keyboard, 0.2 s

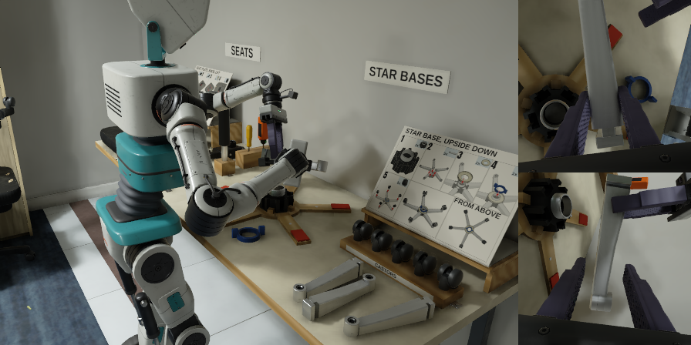R 126 444 1266, 13 33 94, 17 -94 30, 50. L 68 461 1388, 10 90 -43, -45 -35 -82, 37. Base. Camera 692, 0 35 94, 100 -1 0

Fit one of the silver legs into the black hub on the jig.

R> d2 f1 L> d1 f1 x10
